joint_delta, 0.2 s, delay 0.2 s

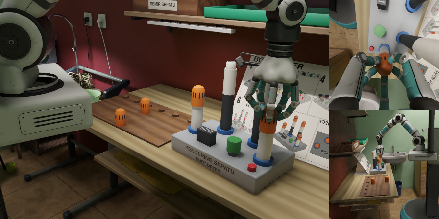R joints 21 34 94 1 52 11, 593 -203 960, 0 1 -100, 84 -54 0, 35, tips 0 -25 145, 25 -8 146, 16 21 145, -14 20 145, -23 -7 145. Torso joints 693. Base. Camera 0 -692 1254, 47 80 -37, 87 -50 1

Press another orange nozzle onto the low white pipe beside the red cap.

R500517503501480499485t500529481i460513469m475467470r524466470l537512471 T499 B500500500
